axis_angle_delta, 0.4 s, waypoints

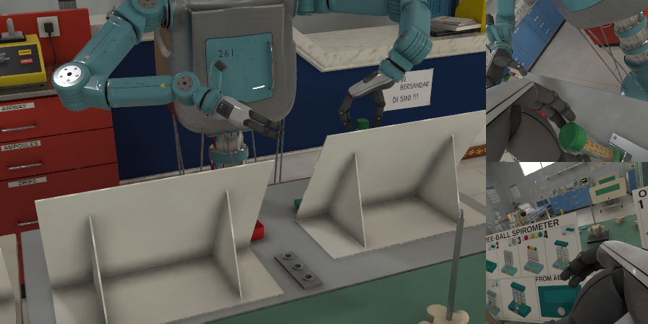R 456 -50 215, 7 86 -50, 100 -8 0, 58, tips 15 10 124, 24 83 125, 6 83 125. L 480 184 194, 0 0 -100, 45 89 0, 47, tips 15 -16 124, 24 -77 125, 6 -78 125. Base. Camera 1703 -603 684, -86 33 -38, 37 93 -3

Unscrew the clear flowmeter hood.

right position: 0.0 0.0 0.0; gripper: 5.8; thumb: 0.0 0.0 0.0; index: 0.0 0.0 0.0; middle: 0.0 0.0 0.0
left position: 0.0 0.0 0.0; rotation: 0.00 -0.01 -1.00 52.8; thumb: 0.0 0.0 0.0; index: 0.1 0.0 0.0; middle: 0.0 -0.1 0.0
base: 0.0 0.0 0.0
